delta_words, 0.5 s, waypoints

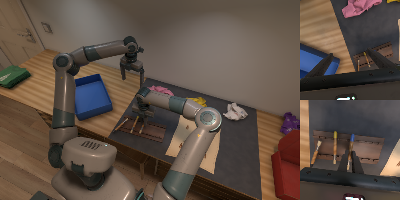R -11 858 575, 0 100 0, 95 0 -32, 13. L -89 693 782, 0 100 0, 85 0 -52, 128. Base. Camera 1820, 3 74 67, 100 -3 0

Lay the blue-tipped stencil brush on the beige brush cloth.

R right 50 near 20 cw 20 open 6 L right 1 tipaway 0
